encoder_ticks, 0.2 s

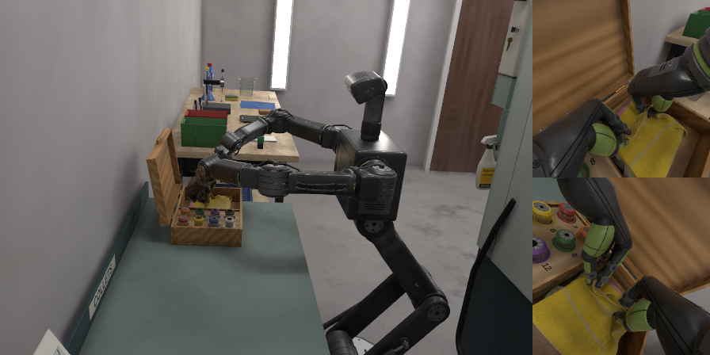R joints 97 42 -102 94 -111 61 -134, 571 -183 75, -8 -8 -99, 97 21 -9, 0, tips 16 39 125, 25 49 125, 7 50 127, -10 43 56, -22 42 51. L joints 92 9 -101 62 -70 44 -149, 574 -105 86, -34 -39 -85, -88 45 15, 0, tips 12 -39 124, 24 -48 125, 6 -50 126, -10 -43 56, -22 -41 51. Torso joints 395. Base. Camera 496 1540 792, -8 -93 -35, -100 6 7
3148,2529,890,3121,790,2739,520,0,16,39,125,25,49,125,7,50,127,-10,43,56,-22,42,51,3098,2147,897,2748,1256,2544,353,0,12,-39,124,24,-48,125,6,-50,126,-10,-43,56,-22,-41,51,395,0,0,2048

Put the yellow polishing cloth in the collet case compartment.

3140,2536,897,3110,792,2715,510,0,19,76,107,18,32,117,4,32,116,-10,42,56,-21,42,51,3096,2147,899,2742,1257,2548,344,0,19,-73,107,18,-31,117,5,-33,116,-10,-43,56,-21,-41,52,395,0,0,2048
